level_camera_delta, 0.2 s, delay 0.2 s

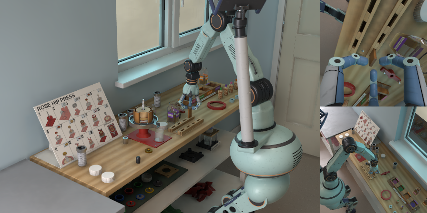R 172 966 2260, -3 100 2, -80 -4 60, 29, tips 0 -22 133, 19 11 133, -19 11 133. Base. Camera 1041, 0 39 92, 100 -1 0

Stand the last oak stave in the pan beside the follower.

R501514500501500500500t500500500i500500500m500500500
